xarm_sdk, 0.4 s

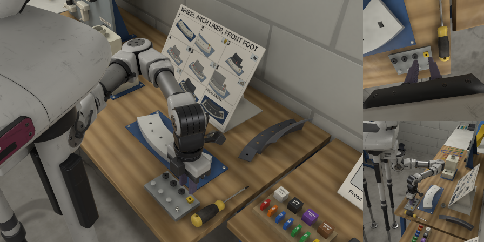R 375 -265 78, 0 0 -100, -39 -92 0, 26. Base. Camera -156 -528 814, 67 35 -66, 46 -89 0
arm.set_servo_cartesian([374.9, -265.1, 78.1, -179.8, 0.0, -23.0])
arm.set_gripper_position(198)
base.move(0.0, 0.0, 0.0)

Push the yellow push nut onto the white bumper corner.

arm.set_servo_cartesian([373.6, -268.7, 67.4, -179.7, 0.0, -23.0])
base.move(-0.1, 0.2, 0.0)
